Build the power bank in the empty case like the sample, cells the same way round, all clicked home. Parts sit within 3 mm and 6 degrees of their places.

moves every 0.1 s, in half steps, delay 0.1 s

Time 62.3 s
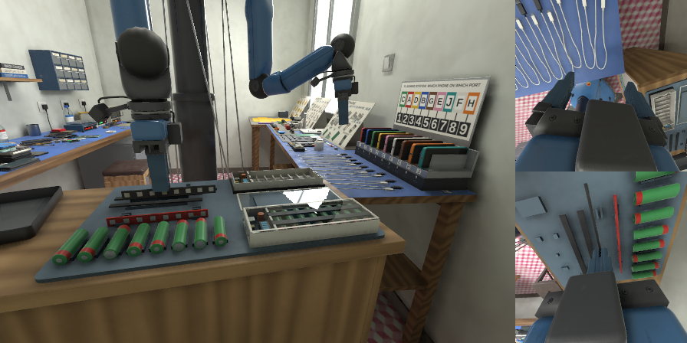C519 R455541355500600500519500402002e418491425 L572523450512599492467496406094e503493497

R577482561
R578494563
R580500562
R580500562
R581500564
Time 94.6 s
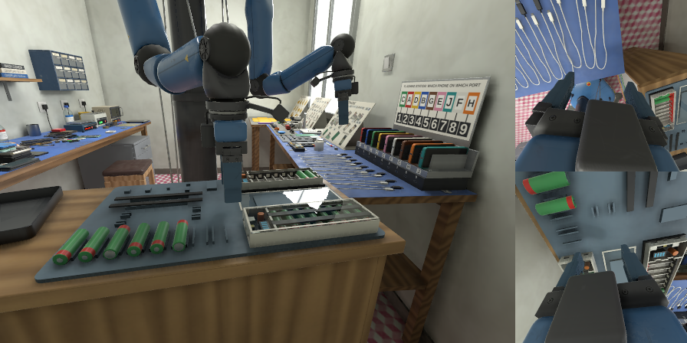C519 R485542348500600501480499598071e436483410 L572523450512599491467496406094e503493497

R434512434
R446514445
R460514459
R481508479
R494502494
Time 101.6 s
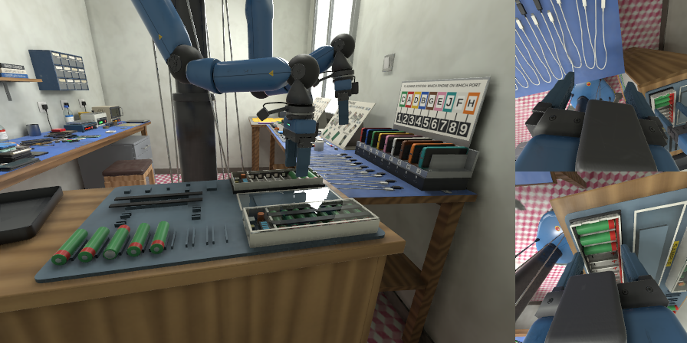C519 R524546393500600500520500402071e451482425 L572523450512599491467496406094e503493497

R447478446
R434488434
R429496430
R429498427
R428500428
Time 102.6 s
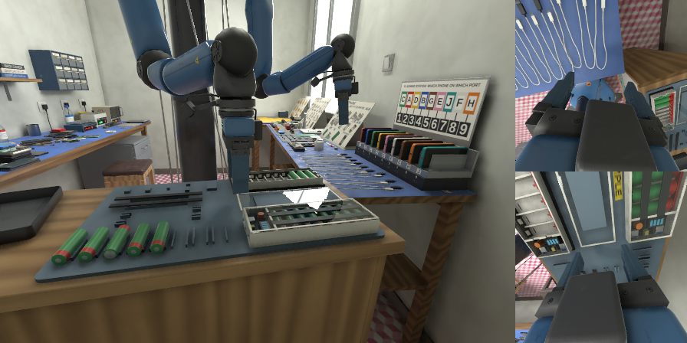C519 R488541357500600501520501402071e435486416 L572523450512599491467496406094e503493497

R430500429
R429502430
R430504429
R433510432
R443514444
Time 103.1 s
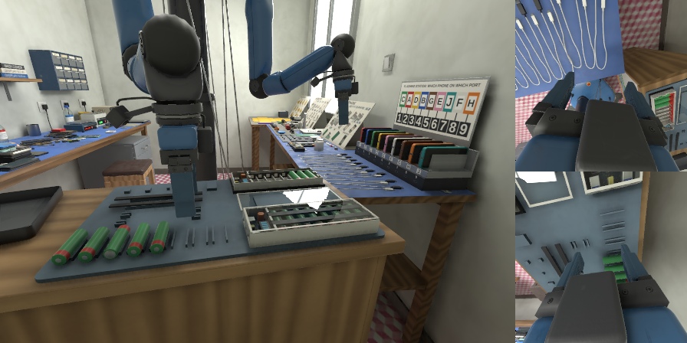C519 R468542337500600501520501402071e430484407 L572523450512599491467496406094e503493497

R459516460
R479508480
hold
R501500502
hold
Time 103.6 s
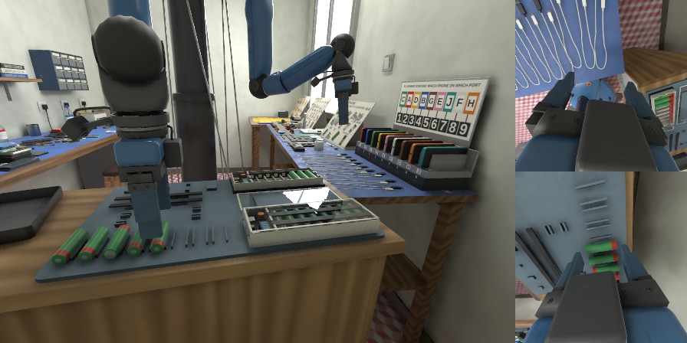C519 R461545329500600501520501402071e428482402 L572523450512599491467496406094e503493497

hold
R500510500
R502520499
R502524499497498499500
R500524500
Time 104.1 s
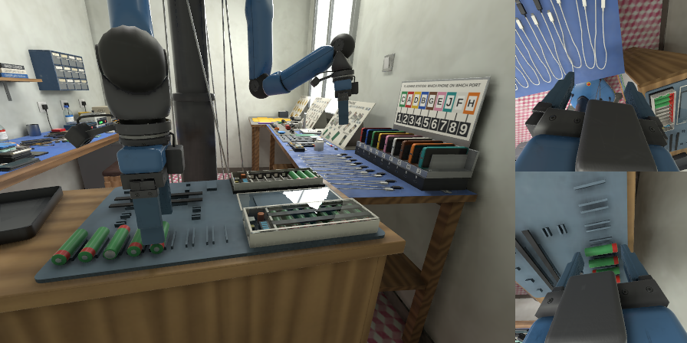C519 R461548329500600500520500402071e428481402 L572523450512599491467496406094e503493497

R499516503500500500500
R500506500
hold
R500500500
R500500500500500500479
hold
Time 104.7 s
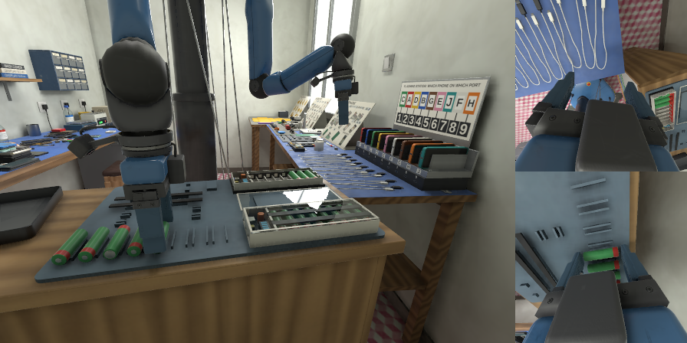C519 R461551329500600500520500402071e428481402 L572523450512599491467496406094e503493497

R500500500
hold
hold
hold
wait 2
R500488500
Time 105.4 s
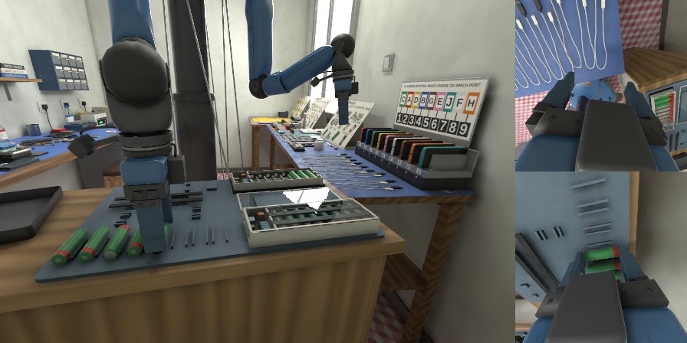C519 R461551329500600500520500402064e429481401 L572523450512599491467496406094e503493497

R502472503
R518460519
R535454537
R552458556
R565468572
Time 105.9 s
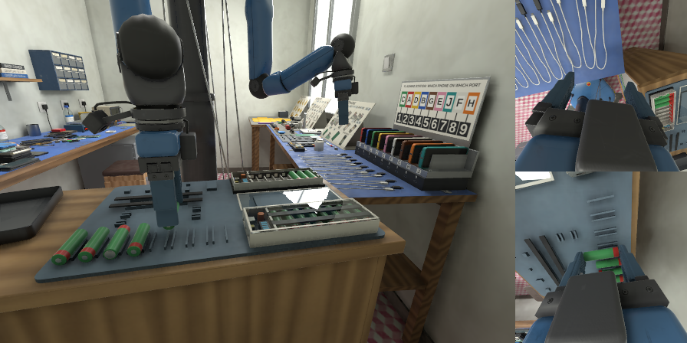C519 R466542335500600499520499402064e429483405 L572523450512599492467496406094e503493497

R573484581
R576496581
R576500581
R573500581
R575498580
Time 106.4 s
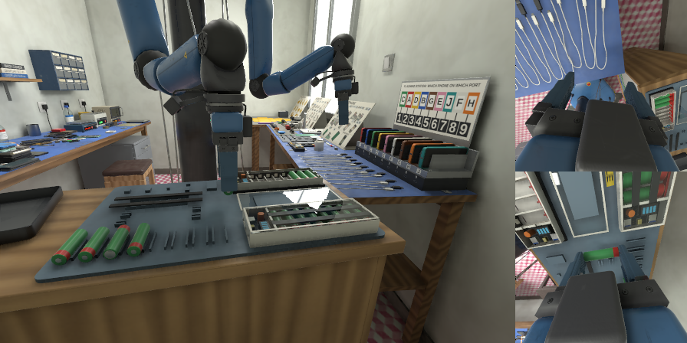C519 R487539357499600499520500402064e433486416 L572523450512599492467496406094e503493497

R576498581
R576500581
R576500581
R576504581
R571510577
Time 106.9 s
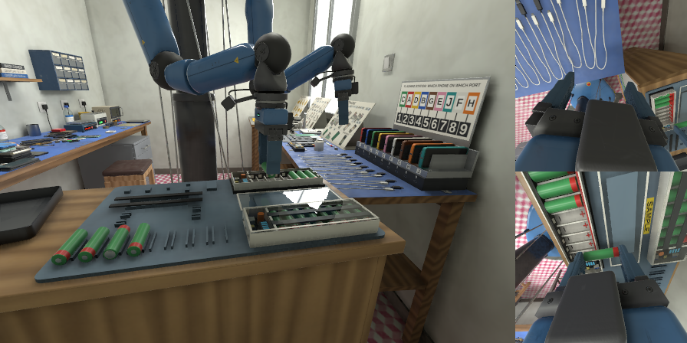C519 R508539379500600499520499402064e440486422 L572523450512599492467496406094e503493497

R558514562
R545514545
R521510524
R506502508
hold
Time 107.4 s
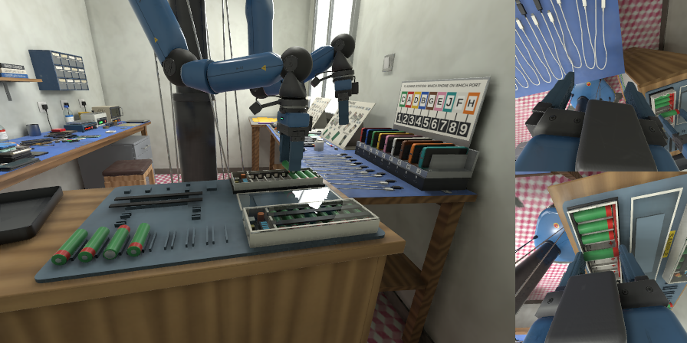C519 R520543392500600500520500402064e447484426 L572523450512599491467496406094e503493497

hold
R497516499
R497530499
R498524501
R498510501
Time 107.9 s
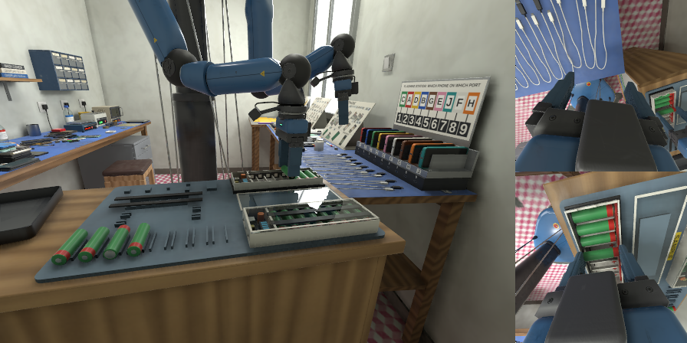C519 R519547392500600500520500402064e447484426 L572523450512599491467496406094e503493497

R498504501
R500502500500502500510
R500500500500502500507
R500500500
hold
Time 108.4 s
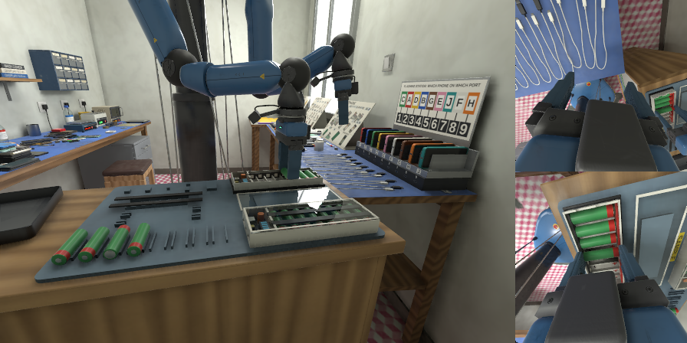C519 R519548392500600500520500402064e447484426 L572523450512599491467496406094e503493497

hold
hold
hold
hold
R500492500
R496484498
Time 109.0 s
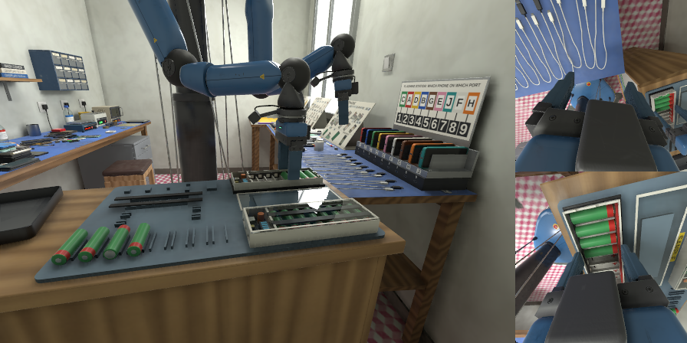C519 R519548392500600500520500402071e447484426 L572523450512599491467496406094e503493497

R481476482
R463472462
R444478446
R430488436
R426496429
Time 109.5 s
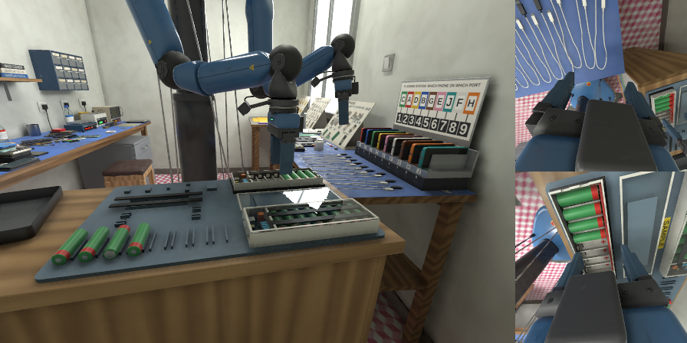C519 R512542385500600500520500402071e442485424 L572523450512599491467496406094e503493497

R425500428
R428500428
R428500428
R426500429
R426498429
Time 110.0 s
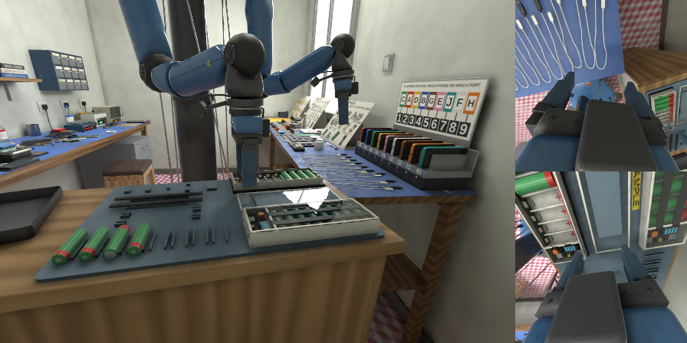C519 R491542365500600500520500402071e434487420 L572523450512599491467496406094e503493497

R428498428
R427500426
R426500429
R426500429
R428506428
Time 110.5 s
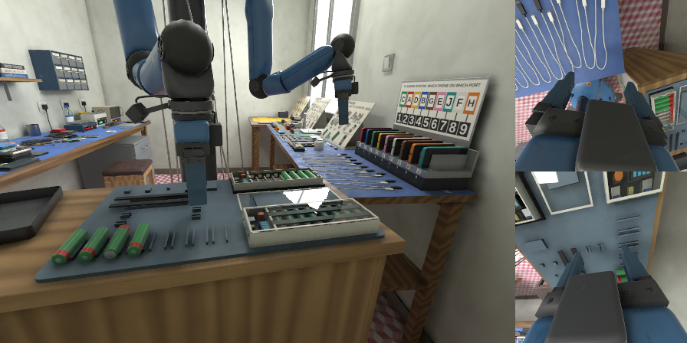C519 R471542345500600500520500402071e429486413 L572523450512599491467496406094e503493497

R430512431
R442514442
R459514460
R479508480
R494502494
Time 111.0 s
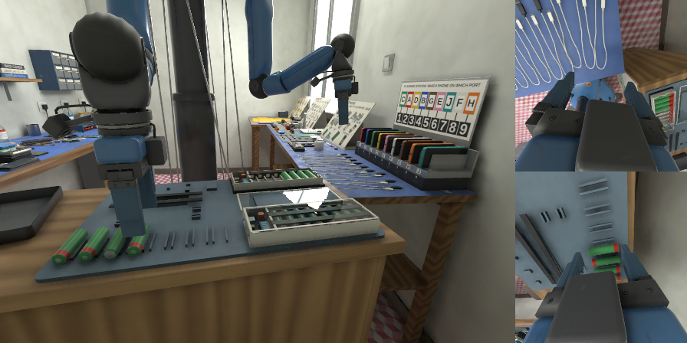C519 R454545328500600500520500402071e425483403 L572523450512599491467496406094e503493497

hold
hold
hold
hold
R500510500
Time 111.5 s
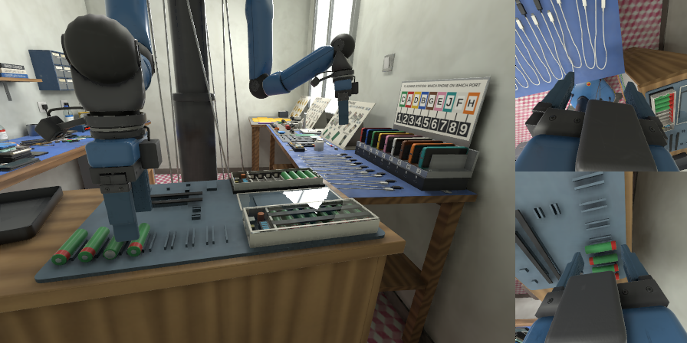C519 R453545328500600500520500402071e425483402 L572523450512599491467496406094e503493497

R501520502500498500500
R501526502
R501524502
R498516501
R500508500500500500479
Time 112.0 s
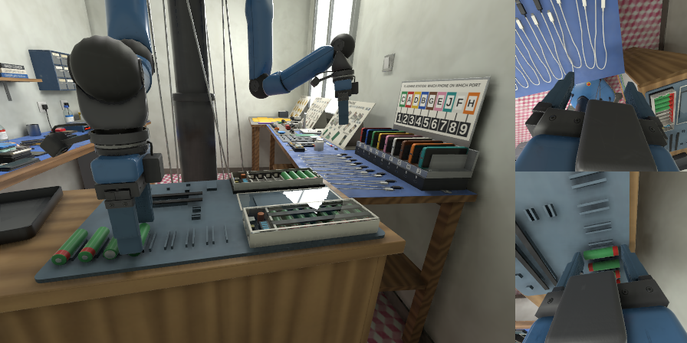C519 R453551328500600500521500402071e425482402 L572523450512599491467496406094e503493497

hold
R500500500
hold
hold
hold
hold
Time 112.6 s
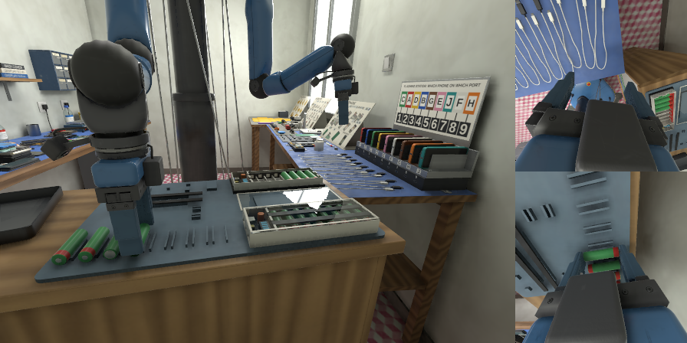C519 R453551328500600500521500402064e425482402 L572523450512599491467496406094e503493497

hold
hold
R500488500
R502472503
R516462516
R531458532
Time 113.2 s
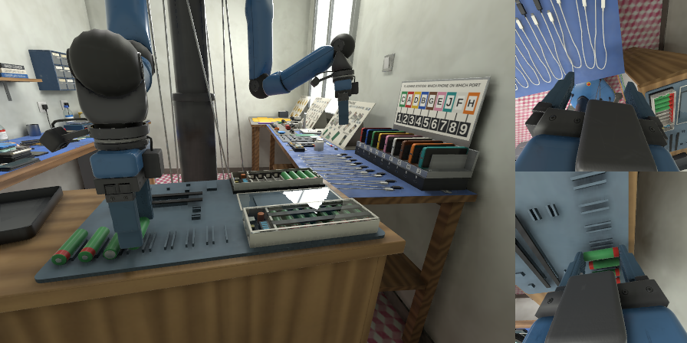C519 R454548328500600500520500402064e425483403 L572523450512599492467496406094e503493497

R546460551
R560466564
R566480569
R568494570
R568500572
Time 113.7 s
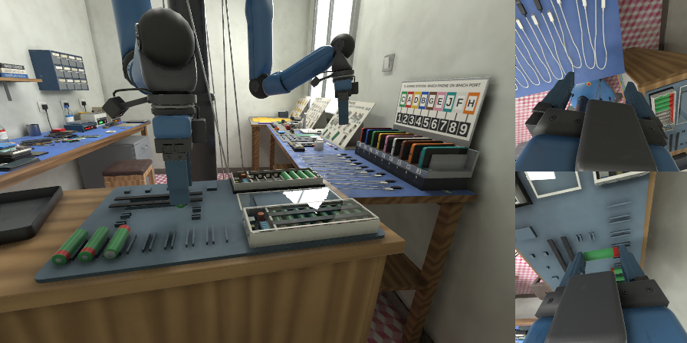C519 R469539344499600500520500402064e428486412 L572523450512599491467496406094e503493497

R570500571
R568500570
R568500570
R568498572
R568498572
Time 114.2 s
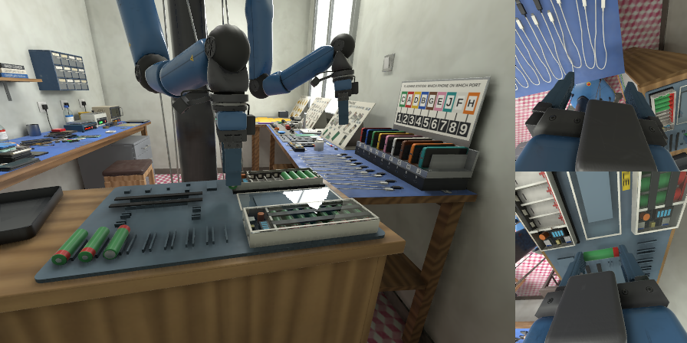C519 R488539364499600500520500402064e432488420 L572523450512599492467496406094e503493497

R568500572
R570502571
R568506570
R565510567
R554514555
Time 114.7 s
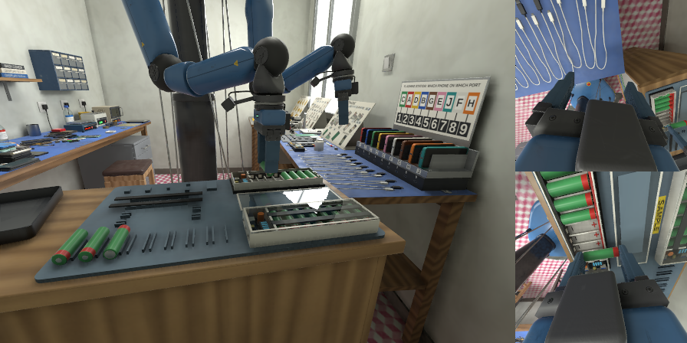C519 R507540384499600500520500402064e438487425 L572523450512599492467496406094e503493497

R540514541
R521508520
R504502507
hold
hold
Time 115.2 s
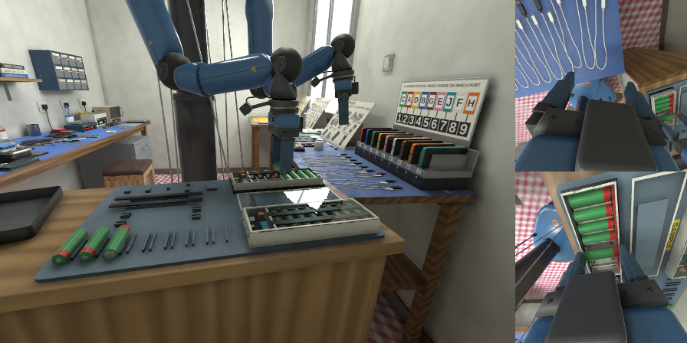C519 R514543391500600500521500402064e443486427 L572523450512599491467496406094e503493497

R497514499
R498528501499502498500
R499522503
R499510503
R498504501
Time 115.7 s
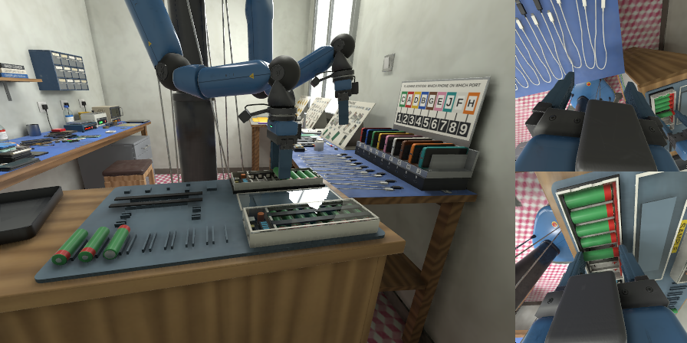C519 R514547391501600500520500402064e442486427 L572523450512599491467496406094e503493497

R498502501500500500510
R500500500500500500507
hold
hold
hold
